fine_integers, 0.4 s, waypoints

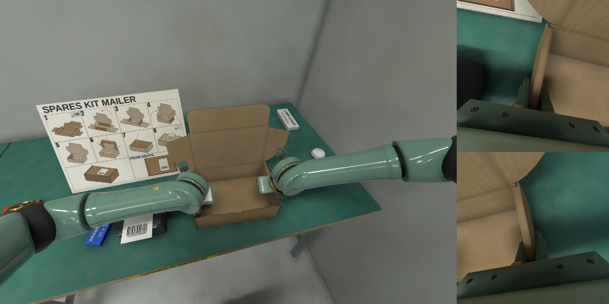R 492 -136 827, 42 7 -91, 15 -99 0, 9. L 447 105 825, 41 7 -91, 15 -99 -1, 15. Base. Head 0 47. Camera 141 0 1381, 68 0 -73, 0 -100 0
49164,-13569,82697,-30245,-2299,-6708,904,44703,10492,82452,-30180,-2269,-6583,1510,0,0,0,9,8192

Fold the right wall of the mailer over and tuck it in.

49299,-13973,81205,-30319,-2275,-6593,0,44802,10465,82274,-30155,-2250,-6641,1510,14,62,0,8,8208
